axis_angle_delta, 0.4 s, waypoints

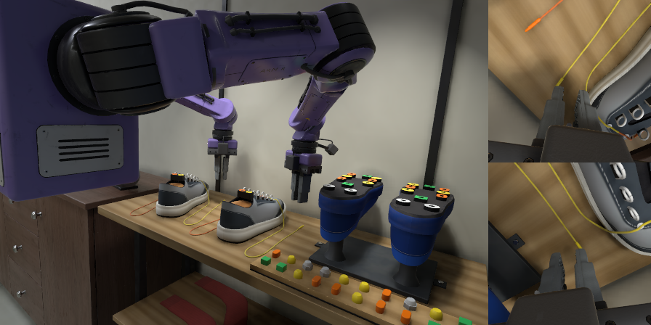R 581 -209 899, -1 0 -100, 36 93 0, 16. L 595 96 902, -1 0 -100, -73 68 1, 16. Base. Camera -131 -578 1124, 77 61 -17, 63 -78 5

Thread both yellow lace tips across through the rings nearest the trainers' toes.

right position: 1.3 0.1 -8.7; rotation: -0.01 -0.03 1.00 24.3
left position: 1.2 0.3 -9.0; rotation: -0.01 -0.01 -1.00 24.3
base: 0.0 0.0 0.0
